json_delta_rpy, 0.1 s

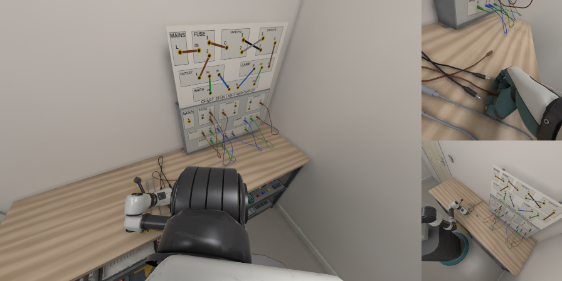R 275 -418 1, 16 -26 -95, -84 -54 1, 11, tips 17 28 107, 17 66 108, 6 43 74, -10 40 66, -21 39 59. Base. Head -84 43. Camera -2 -87 750, 8 -73 -68, -99 -10 0

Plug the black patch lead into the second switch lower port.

{"arm": {"position": {"x": 0.4, "y": -0.3, "z": 2.3}}}
